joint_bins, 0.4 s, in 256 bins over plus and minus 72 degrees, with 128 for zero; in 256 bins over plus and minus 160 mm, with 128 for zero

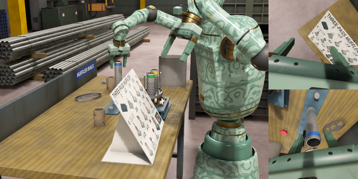R joints 129 30 -121 90 -109 102 -82, 563 -231 218, 5 -25 -97, 98 21 0, 62. L joints 105 83 -51 118 -146 136 -4, 443 448 388, 50 16 -85, 30 -95 0, 110. Torso joints 248. Base. Camera 768 1585 602, -15 -95 -28, -99 16 -1

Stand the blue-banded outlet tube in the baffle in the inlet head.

128 128 128 128 128 128 128 79 128 128 128 128 128 128 128 255 128 128 128 128
